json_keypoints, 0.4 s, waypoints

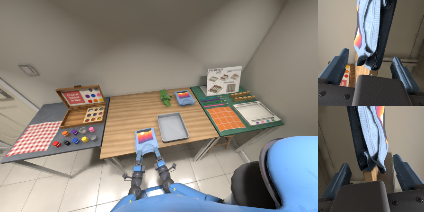R 392 -47 9, 97 17 -18, 17 3 98, 83. L 392 76 9, 97 -17 -18, -17 3 -98, 83. Base. Camera 108 -14 845, 67 -12 -74, -18 -98 0
{"right": {"points": [276.1, -67.9, 30.0, 383.4, -48.7, -41.9, 401.3, -45.2, 59.7]}, "left": {"points": [275.9, 97.1, 30.2, 383.3, 78.0, -41.6, 401.2, 75.0, 59.8]}, "base": [0.0, 0.0, 0.000]}

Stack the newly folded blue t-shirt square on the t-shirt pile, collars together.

{"right": {"points": [281.4, -68.6, 30.3, 388.7, -49.5, -41.6, 406.5, -46.0, 60.0]}, "left": {"points": [281.0, 96.6, 30.2, 388.3, 77.4, -41.6, 406.2, 74.4, 59.8]}, "base": [0.1, 0.0, 0.000]}
